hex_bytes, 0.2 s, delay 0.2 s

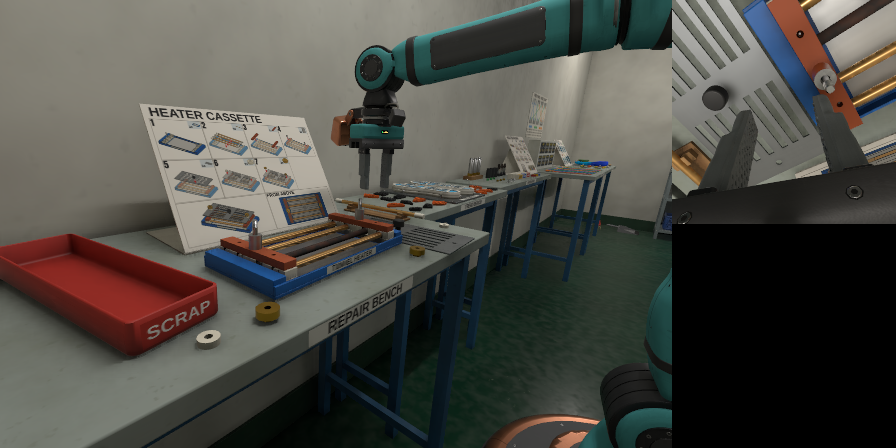R 87 94 729, 1 100 0, -85 1 -52, 44. Camera 217, 1 25 97, 100 -3 0

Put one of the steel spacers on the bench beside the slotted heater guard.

8028207FE8048037CA99F
